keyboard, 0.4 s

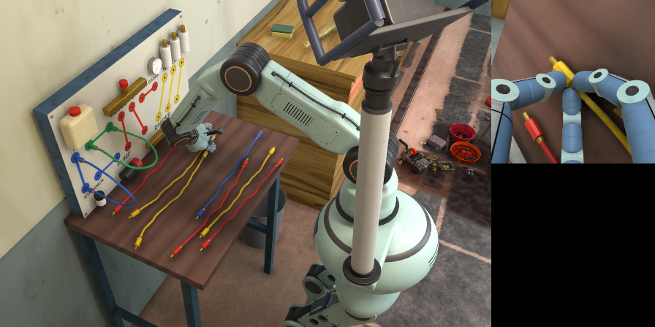R -122 1094 1236, 31 71 64, -31 71 -63, 7, tips 0 -16 146, 10 3 145, -8 3 145. Base. Camera 1948, 0 70 72, 100 -1 0

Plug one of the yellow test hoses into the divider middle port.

> x7 thumb 0 0 2 index -1 -1 0
